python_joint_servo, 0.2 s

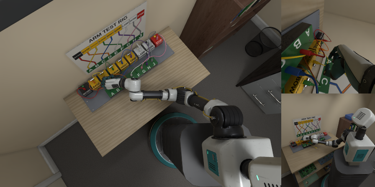R joints 13 27 90 -1 -31 -40, 592 -478 116, 53 -72 -44, 83 55 9, 11, tips 16 29 106, 17 66 108, 7 43 70, -10 41 61, -22 40 55. Torso joints 312. Base. Camera 387 -172 1096, -2 -19 -98, -100 4 1
arm.servo_j([0.234, 0.466, 1.568, -0.024, -0.541, -0.705])
arm.gripper.move(0.011)
arm.move_thumb(0.016, 0.029, 0.106)
arm.move_index(0.017, 0.066, 0.108)
arm.move_middle(0.007, 0.043, 0.070)
arm.move_ring(-0.010, 0.041, 0.061)
arm.move_little(-0.022, 0.040, 0.055)
torso.move(0.312)
base.move(0.000, 0.000, 0.000)

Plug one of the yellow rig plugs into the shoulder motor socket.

arm.servo_j([0.232, 0.470, 1.583, -0.020, -0.556, -0.704])
arm.move_thumb(0.017, 0.028, 0.106)
arm.move_index(0.017, 0.065, 0.108)
arm.move_middle(0.007, 0.043, 0.073)
arm.move_ring(-0.010, 0.041, 0.064)
arm.move_little(-0.022, 0.039, 0.057)
